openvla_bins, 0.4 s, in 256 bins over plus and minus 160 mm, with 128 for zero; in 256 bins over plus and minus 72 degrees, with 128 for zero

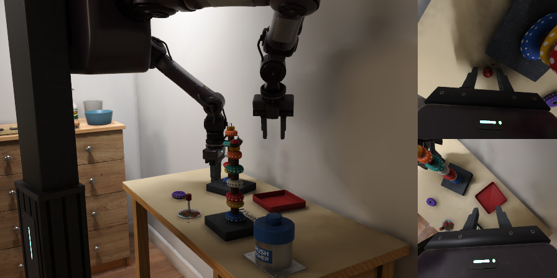R 190 -14 1180, 10 84 54, 98 2 -22, 40. L 26 149 1497, 2 98 19, -30 19 -93, 44. Base. Camera 1214, -2 -98 -20

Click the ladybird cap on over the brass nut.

128 128 128 128 128 128 92 128 128 128 128 128 128 15 128 128 128
